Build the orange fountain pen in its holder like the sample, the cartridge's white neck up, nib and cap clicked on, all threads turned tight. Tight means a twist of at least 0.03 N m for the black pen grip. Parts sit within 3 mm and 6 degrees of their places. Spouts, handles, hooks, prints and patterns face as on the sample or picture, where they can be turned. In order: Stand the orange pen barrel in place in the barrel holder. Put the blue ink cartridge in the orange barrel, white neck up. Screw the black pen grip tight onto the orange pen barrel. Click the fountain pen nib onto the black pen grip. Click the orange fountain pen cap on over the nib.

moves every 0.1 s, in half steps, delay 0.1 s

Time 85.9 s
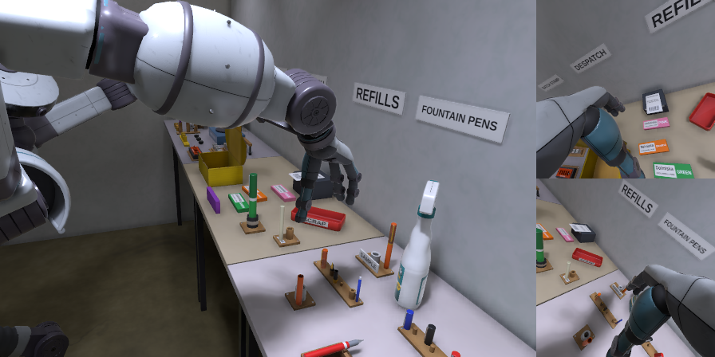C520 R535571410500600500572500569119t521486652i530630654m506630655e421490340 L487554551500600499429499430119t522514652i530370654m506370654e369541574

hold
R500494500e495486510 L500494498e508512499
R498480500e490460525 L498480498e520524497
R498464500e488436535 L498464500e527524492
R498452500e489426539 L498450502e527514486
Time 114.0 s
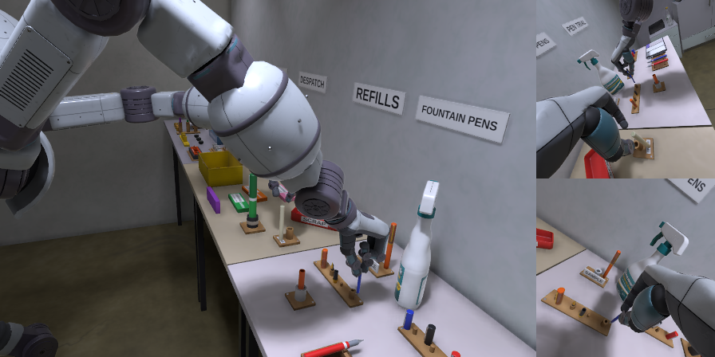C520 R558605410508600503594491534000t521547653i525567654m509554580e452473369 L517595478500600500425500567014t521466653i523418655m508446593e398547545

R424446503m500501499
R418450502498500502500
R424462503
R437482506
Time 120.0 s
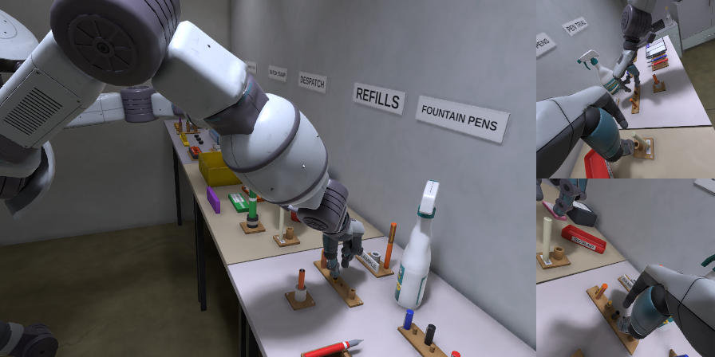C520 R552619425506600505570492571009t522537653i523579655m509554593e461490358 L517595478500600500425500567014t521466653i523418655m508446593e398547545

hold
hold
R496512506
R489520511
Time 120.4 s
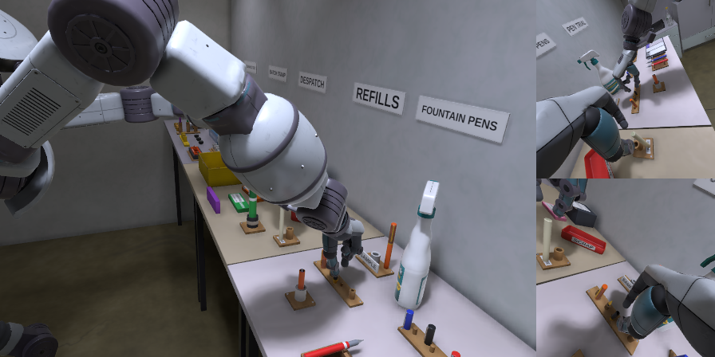C520 R552619425506600505570492571009t522537653i523579655m509554593e462491358 L517595478500600500425500567014t521466653i523418655m508446593e398547545

R489524509
R496520504
R500512500
R500504500
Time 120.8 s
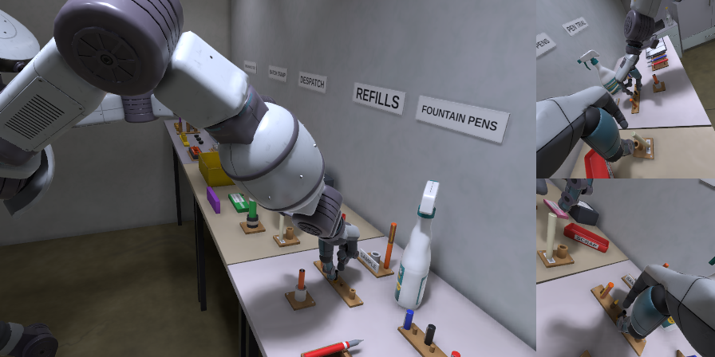C520 R550623427506600505570492570009t522537653i523579655m509554593e463493357 L517595478500600500425500567014t521466653i523418655m508446593e398547545

hold
hold
Rt500501500i500498500
Rt500504500i501495500
Rt500504500
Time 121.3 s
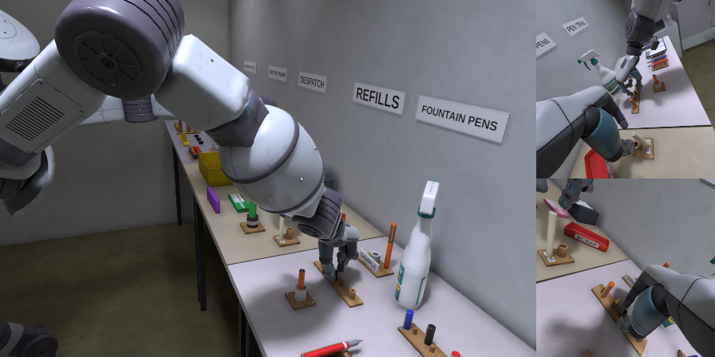C520 R550623427506600505570492571008t522537653i523578655m509554593e463494357 L517595478500600500425500567014t521466653i523418655m508446593e398547545

Rt500504500i501495500
Rt499504500i500495500
Rt499504500i500495500
Rt500504500i501495500
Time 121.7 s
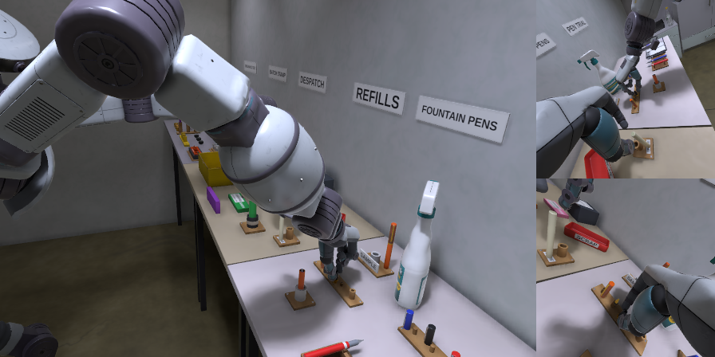C520 R550623427506600505570492571000t521542653i524572655m509554593e463494357 L517595478500600500425500567014t521466653i523418655m508446593e398547545

Rt500501499i500498499
Rt501505498i501494497m500500498
Rt501510497i501490496m500499496
Rt502511497i502489497
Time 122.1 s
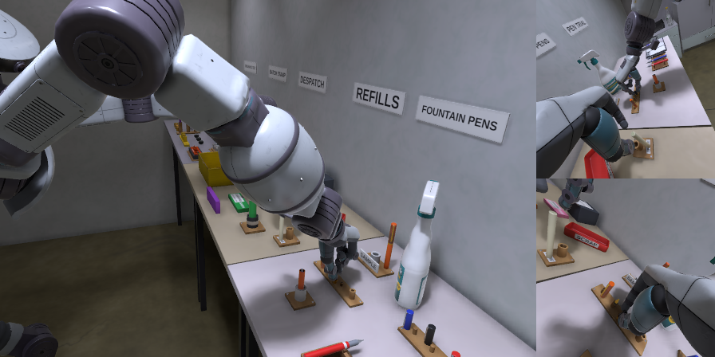C520 R550623427506600505570492571000t521543653i524569654m509554592e463494357 L517595478500600500425500567014t521466653i523418655m508446593e398547545

Rm500500496
Rm500500496
Rm500500496
Rm500500496
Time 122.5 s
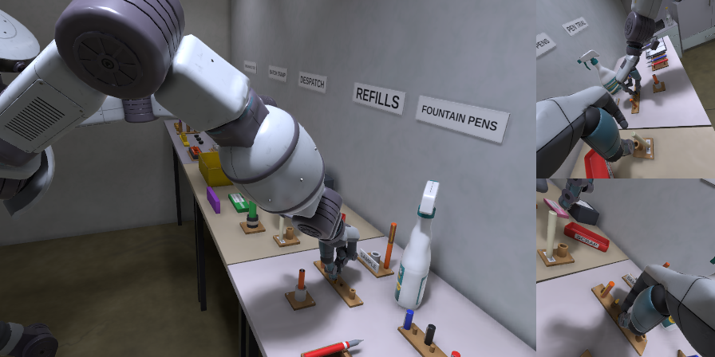C520 R550623427506600505570492571000t521544653i525569655m509553587e463494357 L517595478500600500425500567014t521466653i523418655m508446593e398547545

R500496500 L500500498498498500500
R500482500i501490496m500500496 L501504484490488501500
R496462498 L502508468482480503500
R485444489 L503510462476474504500
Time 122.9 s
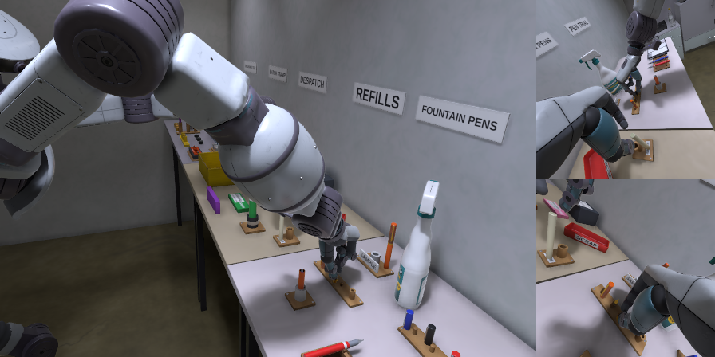C520 R550621427506600505570492571000t521544653i525569655m509553582e461490358 L517596475499600495422503562014t521466653i523418655m508446593e397548546

R471432480500498500500t502511497m500501498 L503508460476472504500
R452426467500494502500 L503510460476472504500e493510508
R439430458500492502500 L501510458476474504500e493510508
R433452453498490502500m500502499 L501512460476474502500e495510508
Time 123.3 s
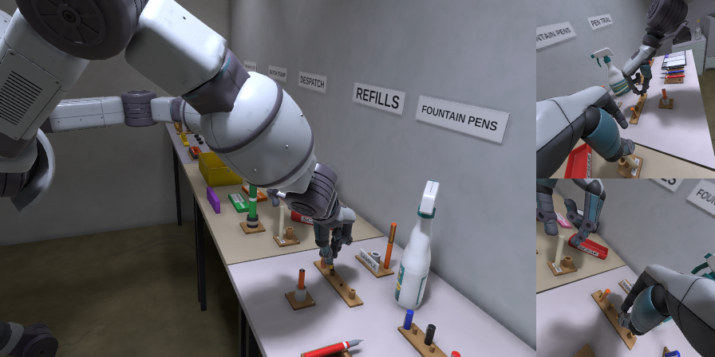C520 R542606422506600506568492572000t521544653i525569655m509554580e449478353 L518598466498597476410509544014t521466653i523418655m508446593e397551547

R435476454498490502500 L503512460476472502500e498510506
R447494460 L505512460474472504500e496506506
R460504471500496504500 L503514458474472504500
R479506485 L503512458476472504500
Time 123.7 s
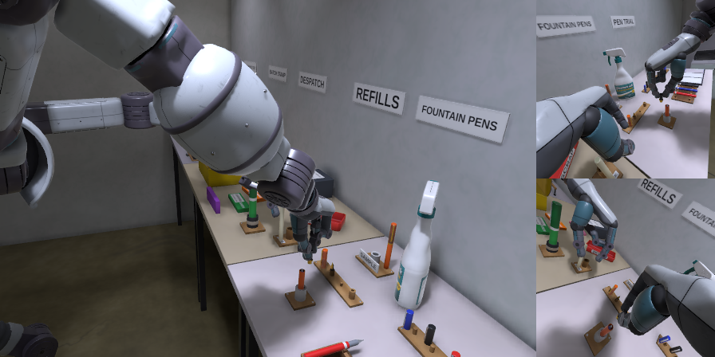C520 R529601413505600506565492576000t522544653i525569655m509556579e438474346 L518600456502591459403512522014t521466653i523418655m508446593e396552548

L501512460476474504500e500520500
L501512458476474502500e500540498
R500502502498500500500 L503514460476472504500e500540496
L503512458476472504500e505532492
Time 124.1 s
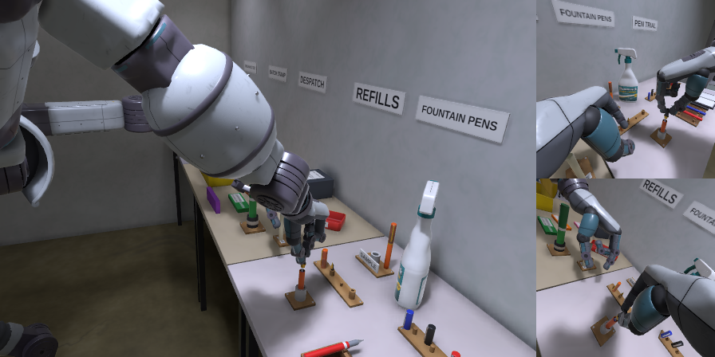C520 R528602412504600506564493576000t522544653i525569655m509556579e438474346 L519602446509582444401511500014t521466653i523418655m508446593e397558547

L501516456476472504500e505538490
L501514456474472504500e503552488
R500498500 L503516456474472502500e503564482
L505524454478474503500
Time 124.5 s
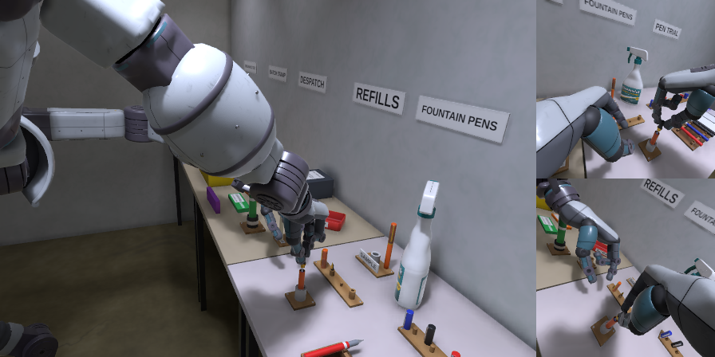C520 R527602412504600505564493576000t522544653i525569655m509556579e438474346 L520605437519571432403505478014t521466653i523418655m508446593e397569544

L508526446482480503500
L514538439490488501500
L521546433e524542439
L520548439e522528443
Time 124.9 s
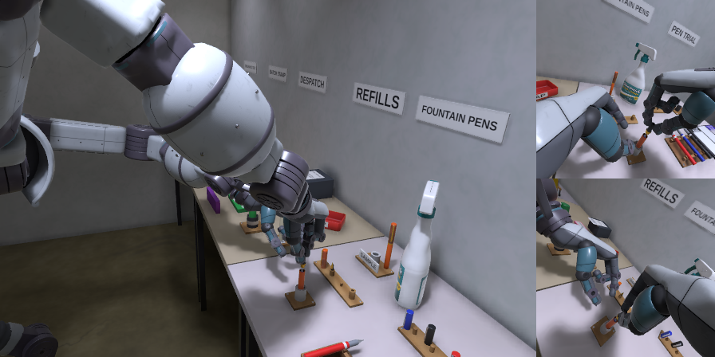C520 R527602412504600505564493576000t522544653i525569655m509556579e438474346 L522612424526564428406500466014t521466653i523418655m508446593e401581534

L517542453
L512532467
L508520476
L503510488
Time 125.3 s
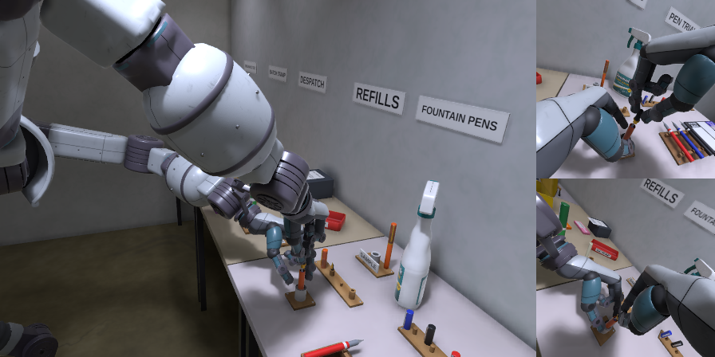C520 R527602412504600505564493576000t522544653i525569655m509556579e438473346 L525620415526564428406500466014t521466653i523418655m508446593e404586525

hold
hold
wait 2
R500502500 L502500502t500497500i500503500
R500506500 L502500504t501492498i501508498m500500499
